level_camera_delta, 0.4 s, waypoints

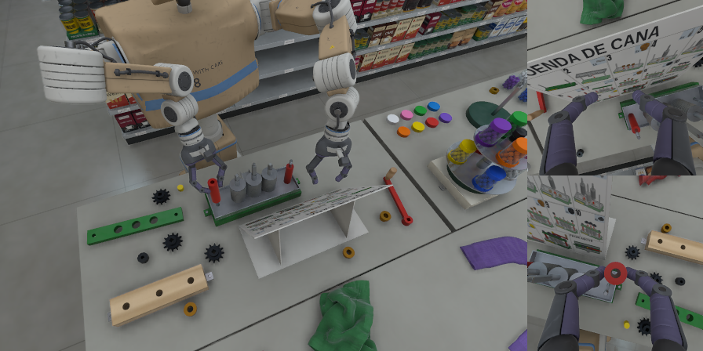R -122 694 408, 28 87 -41, -82 -1 -58, 22, tips 0 -19 146, 0 19 146. L 204 668 424, 4 97 -26, -99 0 -15, 51, tips 0 34 146, 0 -34 147. Base. Camera 944, 3 84 54, 100 -3 0

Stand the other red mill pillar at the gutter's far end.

R488492552500510501485t500508497i500488496 L501499501499500500501i500499500 B500500500
